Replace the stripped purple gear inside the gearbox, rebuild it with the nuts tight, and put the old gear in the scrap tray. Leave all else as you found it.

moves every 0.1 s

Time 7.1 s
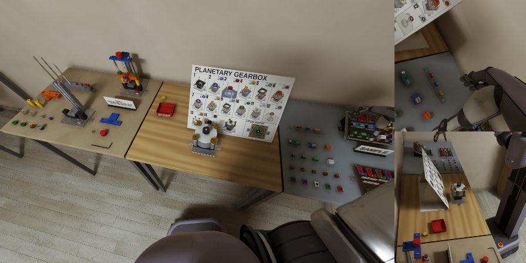C555 R642607328500600500493500600081t513490603i518589604m503590605r489590602e590529271

R499499500
B501503498
B502512492
B504525484
R495497499 B507537477
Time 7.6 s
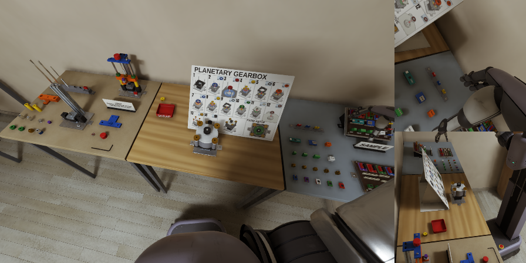C555 R641607328500600500493500600081t513490603i518589604m503590605r489590602e590528271

B510547471
B511554465
B512559462
B513562460
B514562460
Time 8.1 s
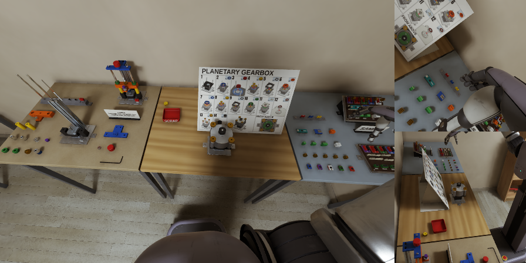C555 R642607328500600500493500600081t513490603i518589604m503590605r489590602e593528272

B513559462
B511554465
B509547470
B508537476
B505526482
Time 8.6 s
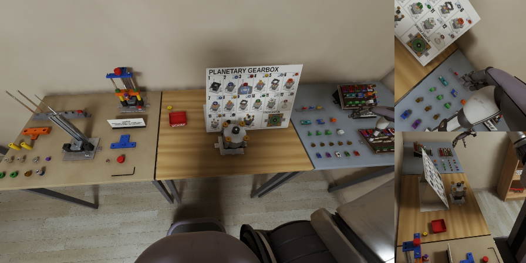C555 R643606328500600500493500600081t513490603i518589604m503590605r489590602e593529271

B503515490
hold
hold
hold
hold
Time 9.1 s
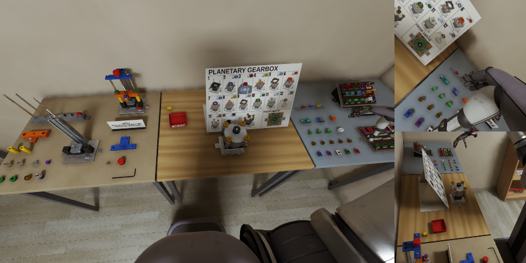C555 R642607328500600500493500600081t513490603i518589604m503590605r489590602e590529271

hold
hold
hold
hold
hold
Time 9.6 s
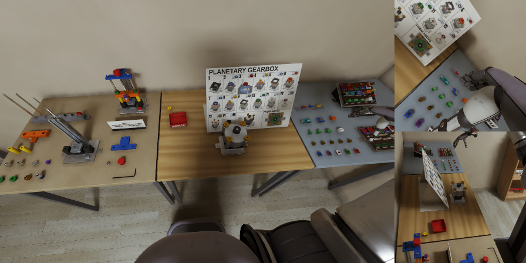C555 R642607328500600500493500600081t513490603i518589604m503590605r489590602e590529271

Ri498500500m500490501r500495501
Ri497500500m500463490r500472498
Ri496500500m501450470r501448478
Rm502460461r502452460
Ri498500500m502481469r501471457
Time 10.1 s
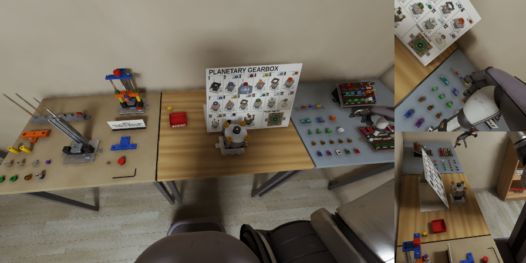C555 R642607328500600500493500600062t513490603i514589604m505539574r490537575e590529271

Rm501495485
Rm500498494
Rm500499496r500500496
Rr500500498
R497499502501500500500m500500498
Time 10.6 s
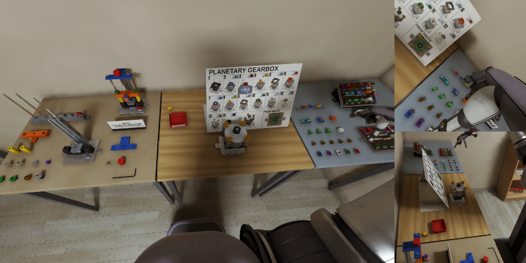C555 R642607328500600500493500600061t513489603i513589604m505536563r491534556e590529271

R494500505502499501500
R490500509503498503500e500503503
R486501514505498504500e500504506
R482501519507497505500e499505507
R478502524509497506500e499505508
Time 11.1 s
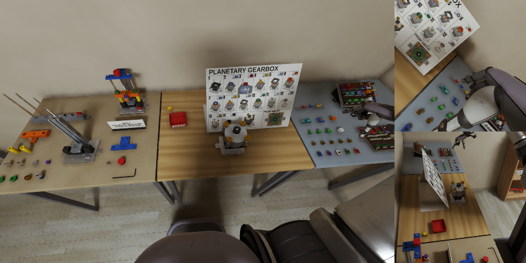C555 R637607334495600506490493599061t513489603i513589604m505536563r491534556e590529272

R474501527511497508500e499507509
R470501531513496509500e499508511
R467500534515496510500e499509512
R465500537517497510500e499510513
R463499538519498511500e498511513
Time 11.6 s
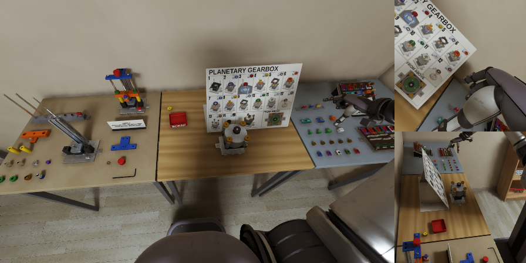C555 R624608348481595525488472595061t513489603i513589604m505536563r491534556e589532276

R463498540521500512500e498513514
R463497540522501513500e498514515
R466496540523503513500e498516516
R468496538524506513500e498517516
R472497536524510513500e497519516
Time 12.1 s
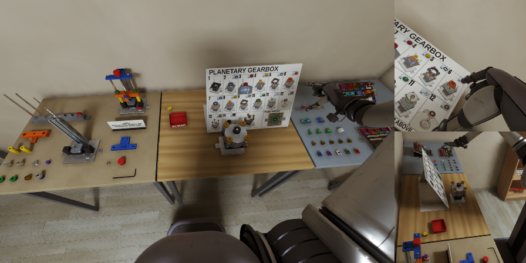C555 R610606364468579551496445583061t513489603i513589604m505536563r491534556e588538283

R478499533524514513500e497520516
R484501530523517512500e496521516
R490505525521521511500e496522516
R497511519519526511500e496524515
R504517512515530510500e496524514
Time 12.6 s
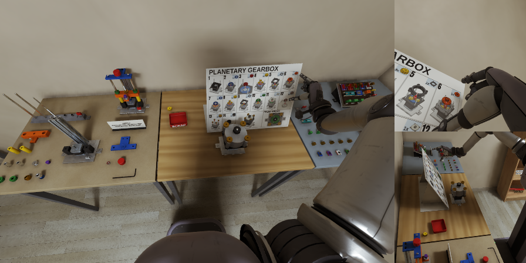C555 R604607378476550583530422556061t513489603i513589604m505536563r491534556e586546289

R509525505511534509500e496525513
R513529498507537507500e494524513
R513528493502539503500
R509518492498539499500
R504502495496538497500
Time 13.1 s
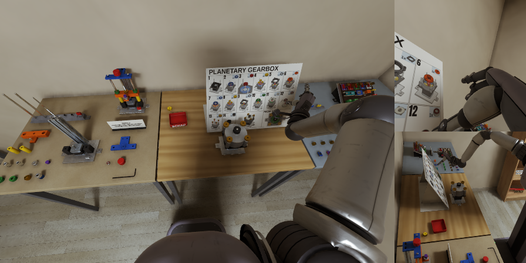C555 R610617378520544588556421526061t513489603i513589604m505536563r491534556e583554295

R499486498498537500500e478491513
R496477500502536507500e476488513
R492476498507536514500e476489512
R488482494511536520500e477491510
R483489489511535524500e479493509
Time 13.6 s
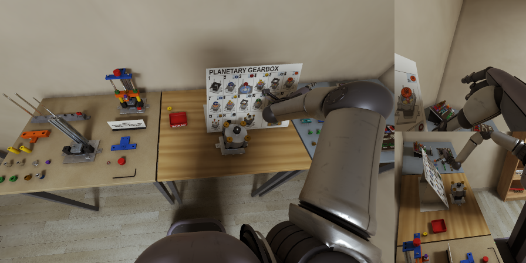C555 R610610377554545571572432488061t513489603i513589604m505536563r491534556e574551300

R476496485510534527500e480493508
R468502482507533528500e481494507
R459507479504531529500e481494507
R452511478501529529500e482495506
R446512477498527529500e482495505
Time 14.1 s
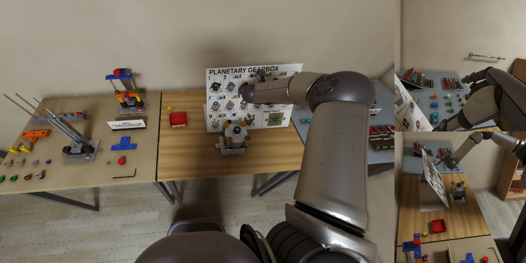C555 R595612368560564548579465449061t513489603i513589604m505536563r491534556e566548303

R441512477496525529500e482496505
R438511476494522529500e484495504
R435508477493519528500e485495503
R434505477491517527500e486496503
R435502478490515525500e486496502
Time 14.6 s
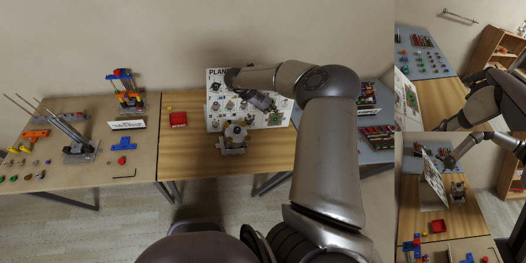C555 R571617359543586528570488430061t513489603i513589604m505536563r491534556e559546304

R437500478490513524500e488497502
R441497479490511522500e489497501
R445495481490509520500e490497500
R450493482491507518500e491497501
R456493484491505516500e492498501
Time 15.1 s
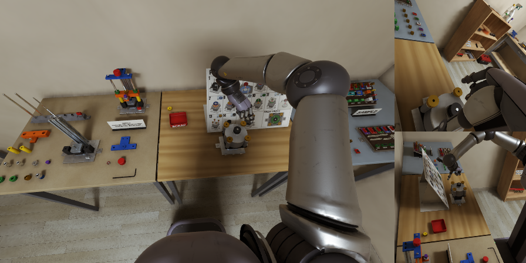C555 R546616351517598510560498420061t513489603i513589604m505536563r491534556e555545305

R463492486492504514500e494499501
R469493489494503511500e495499500
R476494491495503509500e496499500
R483495493497502506500
hold
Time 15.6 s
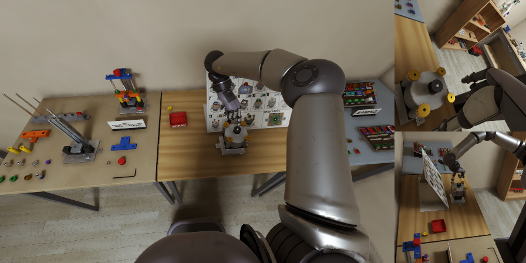C555 R534614346501600501557500418061t513489603i513589604m505536563r491534556e552544305

hold
hold
R499499499
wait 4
R499498498
hold
hold
hold
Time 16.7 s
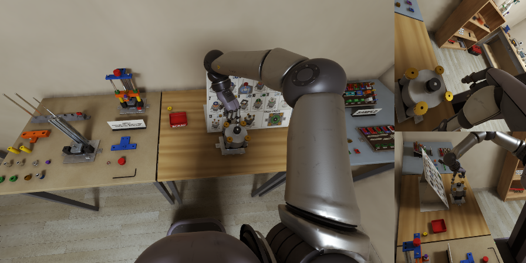C555 R532613345500600500557500418061t513489603i513589604m505536563r491534556e552544305

R504503496500518500500t500503501i500497501
R509506493500536500500t500511501i500489501
R514509491500550500500t500511501
R515510490500554501500t500512500i500488500
R515510490500556501500t500511500i500488500
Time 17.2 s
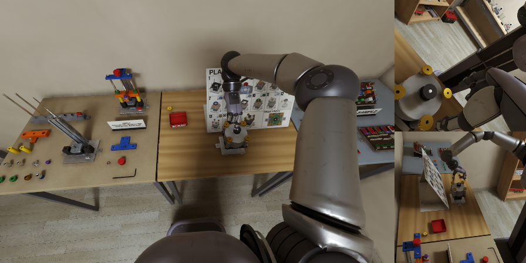C555 R537617343500600501505501400041t513502604i513576605m505536563r491534556e559546304

R515510489499556500500t500512500i500487500e549512484
R515509489499557500500t500503500i500497500e556516479
R515509489499557500500t501515499i501487499m500500499r500500499e559518473
R516509489500557500500t500501500i500497500m500501500
R515509489500556500500t500503500i500496500m500501500
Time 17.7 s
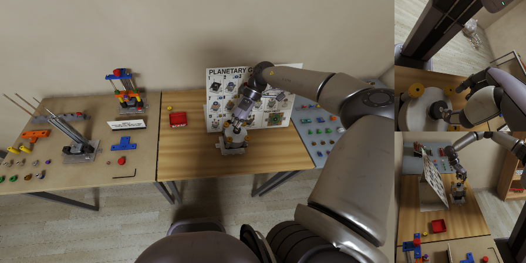C555 R544621339500600500430500428022t513515604i514562605m505537562r491534555e581551295

R514509489500556500500t500503500i500496500m500500501
R514509490500556501500t501522495i502479494m500500498r500500499
R515510490500556501500t500502500i499500500m500499500r500500501
R515510490500556501500i499506501r500500501
R512509491500551501500t499490502m500500501
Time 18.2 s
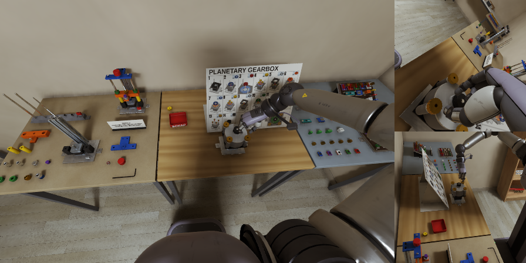C555 R550625335501600500400501493013t513521604i513557605m505536562r491534555e599553277

R509507492500544501500
R505504495500529501500
hold
hold
hold
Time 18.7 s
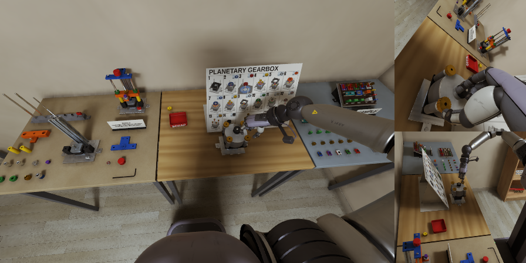C555 R553627334500600500406499533021t513516605i513563605m505537562r491534556e605554267

hold
hold
R501506498500500499500t500504499i500497499
R502513498t501511498i501490498m500500498r500500498
R501517498t500505499i500496499m500500499r500500499
R500515499t501511498i501490498m500500498r500500498
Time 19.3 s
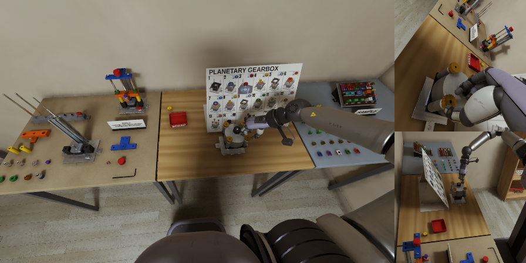C555 R553631333500600500406500533011t513523603i513556604m505537561r491534555e605555268

R500509500t499495501i499504501m500500501r500500501
R500505499
Rt499494501i499505501
R499501500t500497501m500500501
Rt500499500i500501500
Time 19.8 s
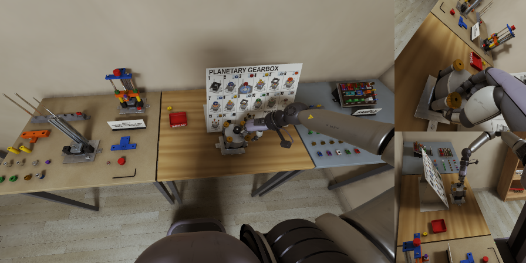C555 R553633333500600500406500533019t512517605i513561605m505537562r491534555e604556268

Rt500501500i500499500
Ri500499500
hold
R499499501
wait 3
Rt500504500i500496500
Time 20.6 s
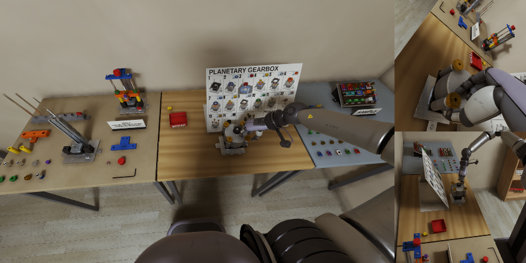C555 R553633333500600500406500533017t512519605i513560605m505537562r491534555e604556269

Rt500505500
Rt500505500i500495500
Rt500501500i500499500
Rt502517495i503483495m500500499r500500499
Rt504533485i506468485m500500497r500500497
R499500499500496500500t506539479i507463479
R499500499500476499500t505536481i506466481m500500497
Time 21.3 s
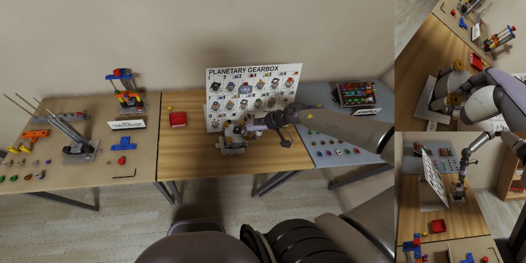C555 R553633333500600500405500531009t513525604i513555605m505537560r491534553e604556269

R499500499500452499500t504534483i506467482m500500497r500500498
R499500500499434500500t504530486i506470485r500500498
R499499499499425501500t503525490i505474489m500500497r500500498
R498499499499422501500t502521492i504478491r500500498
R498499499499422501500t501517494i503482494m500500497r500501498
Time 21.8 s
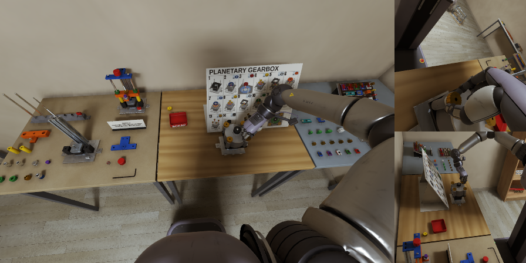C555 R554633333501600501420501440009t513525604i515556605m505537556r491534550e594556285

R499500499499422500500t500515495i502484495r500501498
R499499498499422500500t502515495m500500498r500501498
R499499499499422500500t503519494i502481493m500501498r500501498
R499499499499422500500
R499499499500422499500t503522492i504479492r500501499
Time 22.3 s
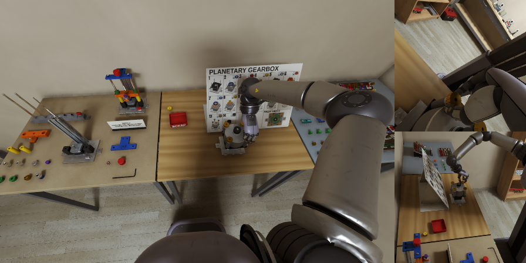C555 R554633333500600500520500402010t513523604i513555605m505538553r491535547e578555299

R500499499500422499500t502524491i504478491
R500499499500423499500i504477491
R500499500499423500500t502526490i503476490
R500499500499423500500t502527489i504475489
R500499500500422500500i503476490
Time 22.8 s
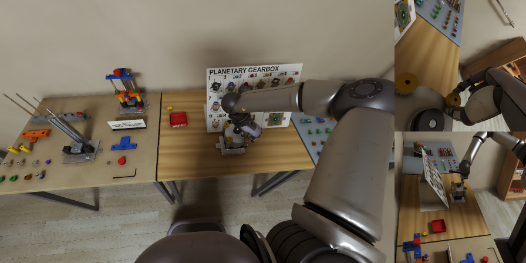C555 R554633333500600500597500475010t510524604i517554605m505538553r491536547e576548298

R500499500500422500500t505527489i500476489
R499499500500422499500
R499499500500422500500t509527489
R499499500500423500500t510526490i499477490
R499499500500423500500
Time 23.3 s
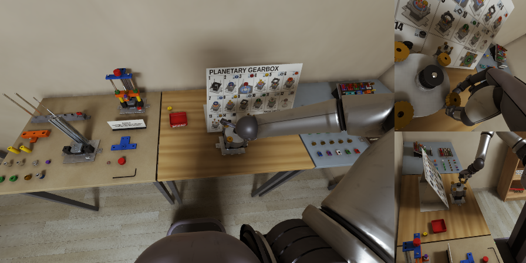C555 R554633334500600499564500576010t511523604i515554605m505538553r491536547e587542287

R498499499500426500500t509526490i500479491
R498499499501447500500t505523492i503482493
R497499499501470500500t500519494i502485495
Rt500517495
Ri502484495
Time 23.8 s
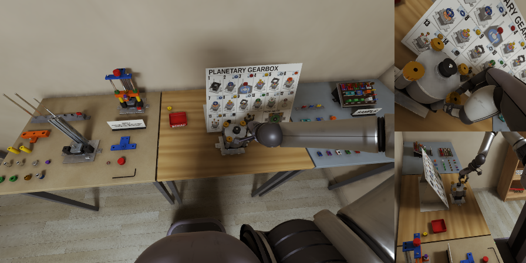C555 R553633333501600500511500599010t515524604i512556605m505538553r491536547e597542273

Rt500515495i502485495
hold
R499500500500504500500t500507498i501492498e503505500
R499500500500510500500t500499500i500499500e500505504
R499498501500525500500t500498500i500501500
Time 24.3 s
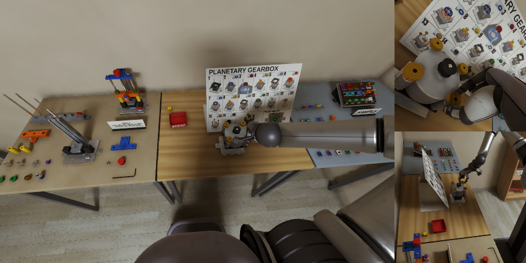C555 R553633333500600500517500599012t515523604i512557605m505538553r491536547e598543274

R499496501500546500500t500497500i500503500
R499494501500562500500t501497500i500504500
R499493500501571500500
R499495499501575500500t501498500i500501500
R499497498500576499500
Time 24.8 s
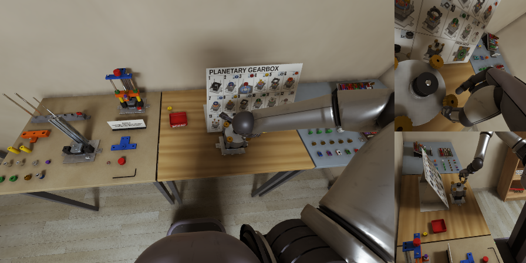C555 R554631334500600500588500547018t515519604i512560605m505538553r491536547e585541288

R498498498500576499500t499499500m500500501r500499501
R497499498500576500500m500499505r500499504
R497499498500576500500t498500500m500498506r500498505
R498499498500576500500t498500500m500499506r500498505
R498499498500576500500m500500505r500499505
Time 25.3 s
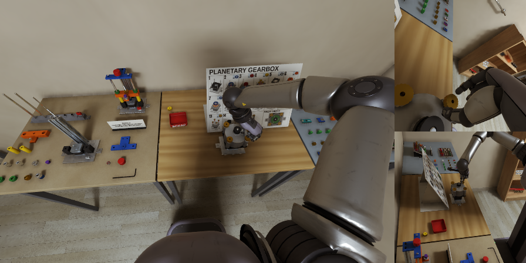C555 R554631333500600500582500442017t513518604i512560605m505536559r491533552e575547298

R498499499500575500500m500501503
R498499499500575500500m500500502
R499499499500576500500m500500502
R499499499500576500500
R499499499500576500500
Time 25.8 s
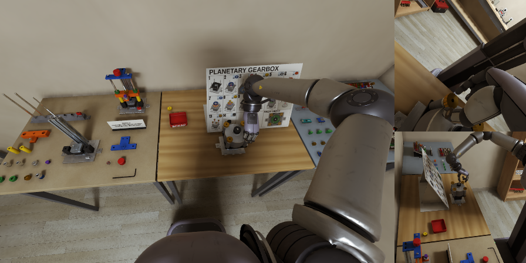C555 R553631333501600501486501401017t513518604i512560605m505536562r491534555e579553298

R499499499500576500500
R499498499500576501500
R499500499500576501500
R499501499500576501500
R499503499500576501500
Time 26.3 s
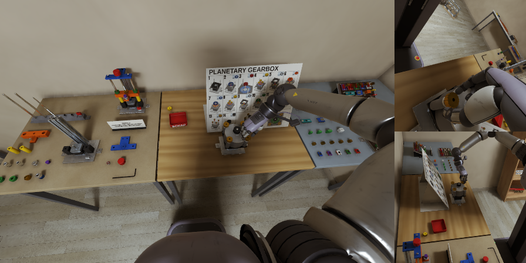C555 R554632333501600500405501467017t513518604i512560605m505536562r491534555e595554284

R499505499500576501500e535505447
R497504500500563502500e525505458
R496502500500539502500
hold
R498500500500506500500
